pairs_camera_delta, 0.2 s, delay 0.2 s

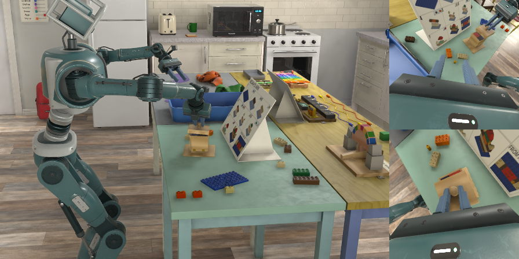R 20 -28 2100, 10 58 81, 96 15 -23, 20. L -72 -253 2427, 56 73 -39, -73 21 -65, 42. Base. Camera 797, 1 -95 -32

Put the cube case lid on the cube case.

R: position x=+9 y=+3 z=+33 rotation rx=-1.9 ry=-0.6 rz=+2.5 grip=-8 | L: position x=+0 y=-1 z=+0 | base forward=+0 left=+0 turn_left=+0.0
